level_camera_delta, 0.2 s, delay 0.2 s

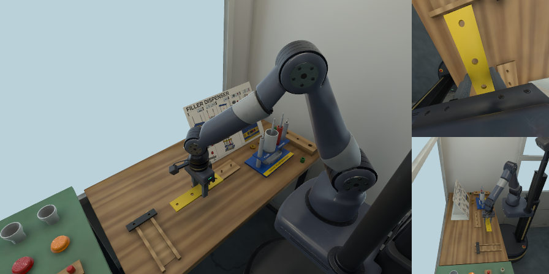R -39 649 525, 0 100 -1, -64 0 77, 43. Base. Camera 778, -2 62 79, 100 3 0

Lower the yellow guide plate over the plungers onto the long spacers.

R578456547500499500495 B500500500
